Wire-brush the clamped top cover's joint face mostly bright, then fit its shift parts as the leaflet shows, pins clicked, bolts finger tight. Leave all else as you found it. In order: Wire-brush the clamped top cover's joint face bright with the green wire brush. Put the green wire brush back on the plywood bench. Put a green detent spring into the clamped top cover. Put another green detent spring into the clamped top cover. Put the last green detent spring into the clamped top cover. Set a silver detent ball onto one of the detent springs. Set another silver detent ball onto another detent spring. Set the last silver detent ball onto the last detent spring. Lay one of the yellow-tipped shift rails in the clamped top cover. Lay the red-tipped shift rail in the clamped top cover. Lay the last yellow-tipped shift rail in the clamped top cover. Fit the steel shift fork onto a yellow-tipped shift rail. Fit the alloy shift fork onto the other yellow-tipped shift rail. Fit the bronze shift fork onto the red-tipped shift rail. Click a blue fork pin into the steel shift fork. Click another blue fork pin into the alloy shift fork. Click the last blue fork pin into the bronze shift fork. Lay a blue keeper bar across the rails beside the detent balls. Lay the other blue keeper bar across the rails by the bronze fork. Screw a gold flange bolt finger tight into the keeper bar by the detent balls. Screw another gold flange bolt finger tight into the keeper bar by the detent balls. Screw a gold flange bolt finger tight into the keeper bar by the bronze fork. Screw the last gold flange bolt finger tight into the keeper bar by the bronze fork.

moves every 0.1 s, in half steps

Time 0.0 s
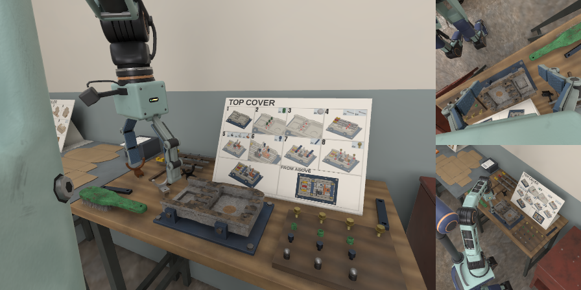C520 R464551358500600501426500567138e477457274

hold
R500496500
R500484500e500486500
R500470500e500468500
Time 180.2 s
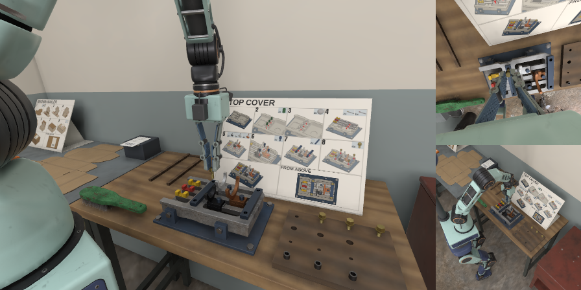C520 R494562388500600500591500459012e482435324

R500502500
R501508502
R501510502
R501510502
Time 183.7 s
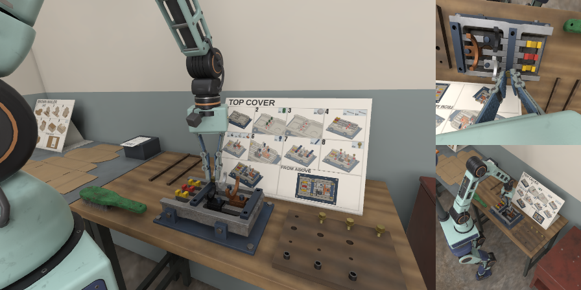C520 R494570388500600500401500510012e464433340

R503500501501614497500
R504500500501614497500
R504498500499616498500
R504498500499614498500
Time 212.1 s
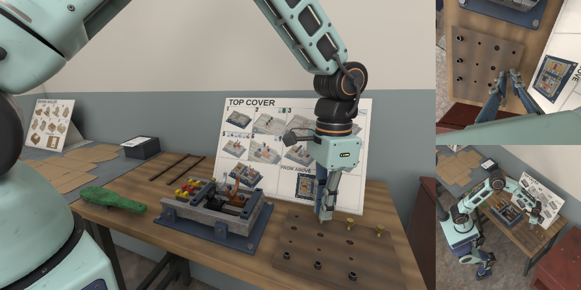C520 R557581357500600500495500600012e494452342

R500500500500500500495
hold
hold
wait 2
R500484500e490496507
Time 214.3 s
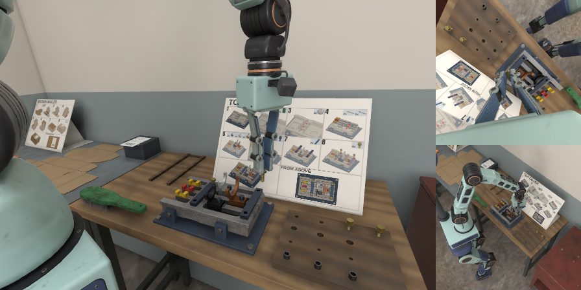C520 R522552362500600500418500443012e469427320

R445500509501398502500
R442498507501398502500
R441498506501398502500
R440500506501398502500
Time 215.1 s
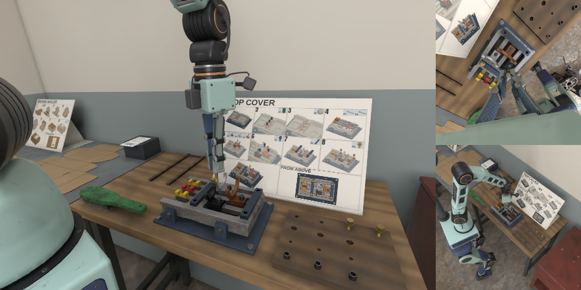C520 R496552366500600500552500415012e459423314

R467504503501454502500
R475506502499466503500
R476506504500468500500
R476506504500468500500
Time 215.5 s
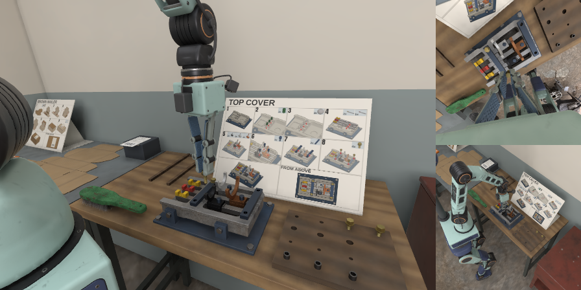C520 R491553366500600500571500430012e457423313

R475508502500466500500e506500493
R471524504501460502500e533506490
R469538505501460502500e550512494
R477538503503474501500e548512501
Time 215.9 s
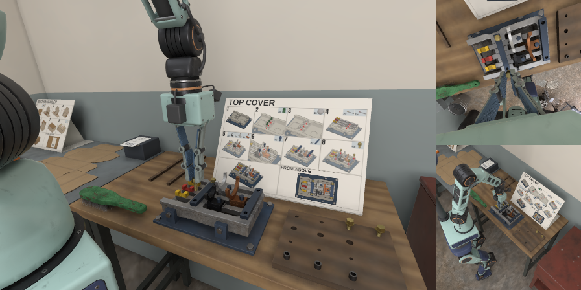C520 R485558367500600499588500453012e463424312

R492528501e535510505
R497516499e519506505
R500506500500500500500e506504504
Re501502502
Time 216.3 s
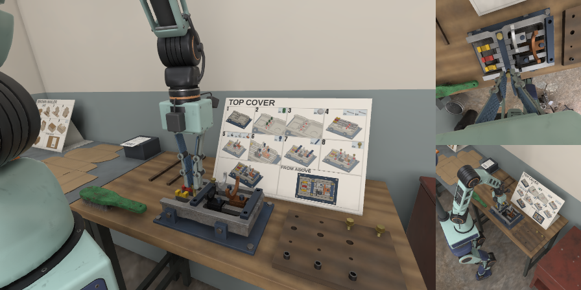C520 R484562367500600500590500457012e468425313

hold
hold
R500504500
R500510500
R499512498e518508501
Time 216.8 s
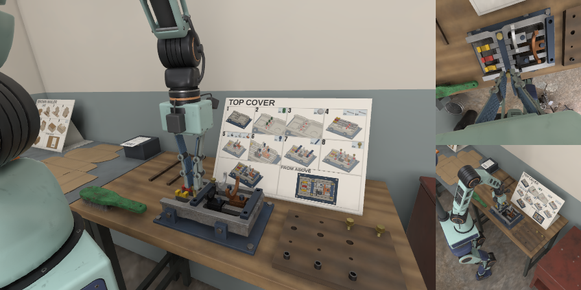C520 R484563367500600500590500457012e468426314

R499512498e520508500
R499510498e514506503
R500510500499498498500e511506506
R500512500e509506507
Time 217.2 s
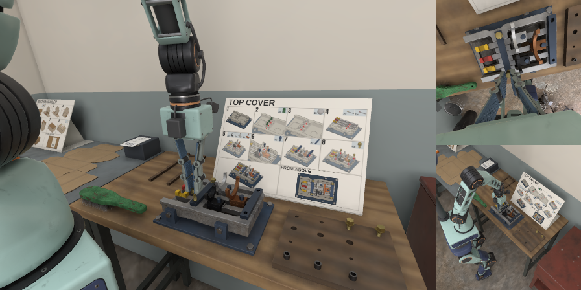C520 R484566367500600500590500457012e472427314

R500512500500500500500
R500512500
R500512500
R500512500
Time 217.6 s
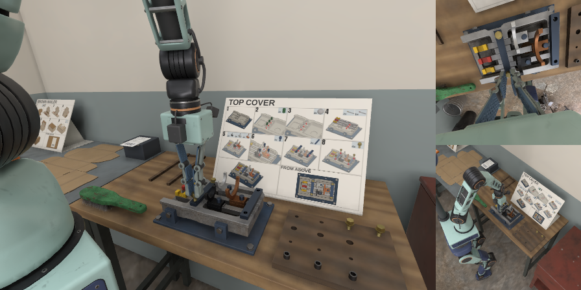C520 R484569367500600500590500457012e474428316

R499510498
hold
R500500500
hold
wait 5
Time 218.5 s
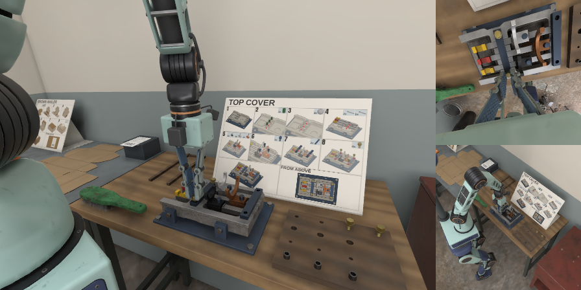C520 R484570367500600500590500457012e475429316

R500500500500548500504
R500500500499596498500
R500500500497614499500
R500500500497614499500
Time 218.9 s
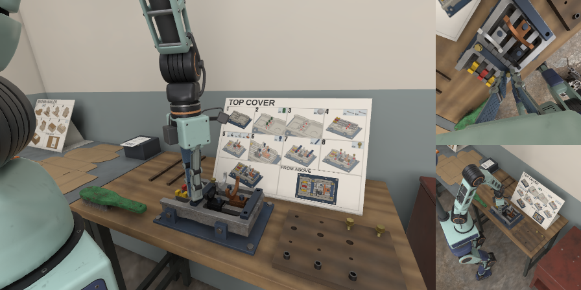C520 R484570367500600500543500410012e471428319

R500500500499612498500
R500500500499614498500
R500500500499614498500
R500500500499614498500
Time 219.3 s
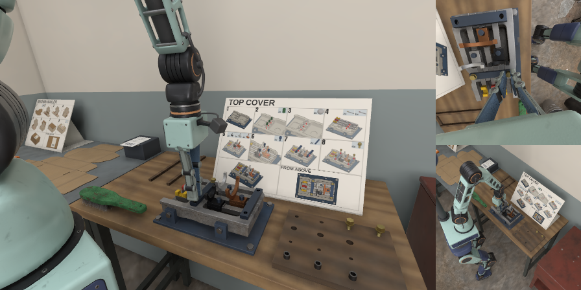C520 R484570367500600500460500408012e466427322

R500500500499612498500
R501500502499614498500
R501500502500614500500
R501500502500614500500
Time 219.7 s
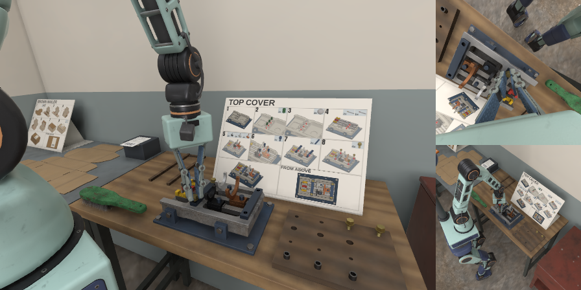C520 R483570367500600500405500470012e462426325

R501500502499616498500
R501500502499616498500
R501500502499614498500
R501500502501614497500
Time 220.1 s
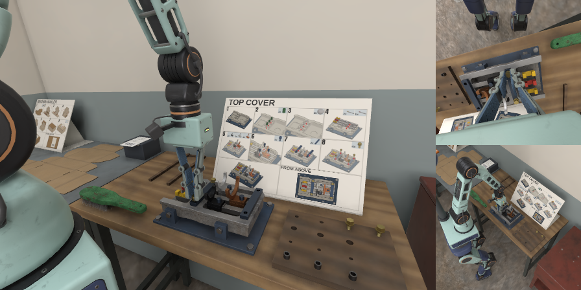C520 R483570367500600499415500553012e458426327

R501500502501614497500
R501500502501614497500
R503500501499614498500
R503500501499612498500
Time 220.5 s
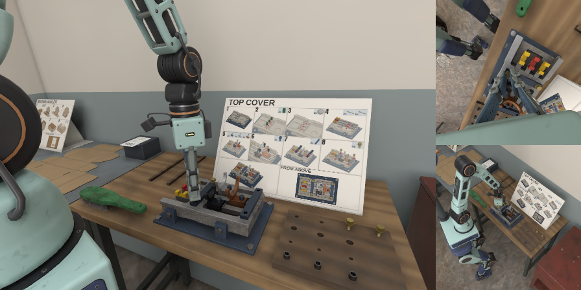C520 R483570367500600499486501599012e455426330

R503500501501616497500
R502500499501614497500
R502500499499614498500
R502500499499616498500
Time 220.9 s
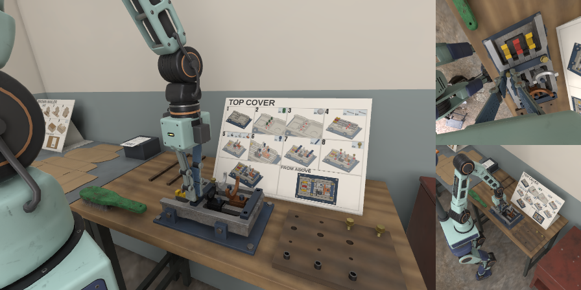C520 R483570367500600500566500575012e451427332

R502500499499614498500
R502500499501614497500
R502500499499616498500
R502500499499614498500
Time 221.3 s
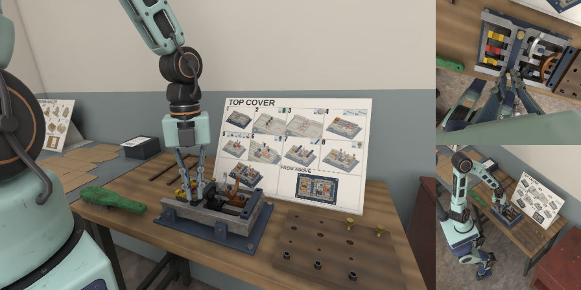C520 R483570367500600500600500498012e447427335

R502498499499612498500
R502498499499606498510
R500498500499568498500
R500500500499524498500
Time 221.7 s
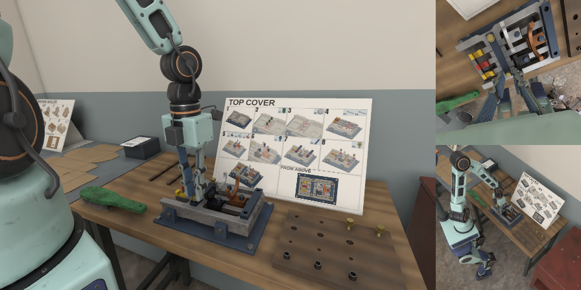C520 R483570367500600500581500441022e442428338

hold
hold
R499500498500498500500
hold
